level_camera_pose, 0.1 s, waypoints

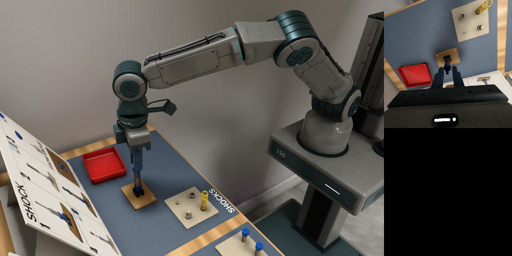R -117 548 637, 0 100 0, 39 0 -92, 21. Base. Camera 1517, 2 57 82, 100 -4 0
R471637409500600500539500408021 B500500500

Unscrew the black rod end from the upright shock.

R471637409500600500540500408000
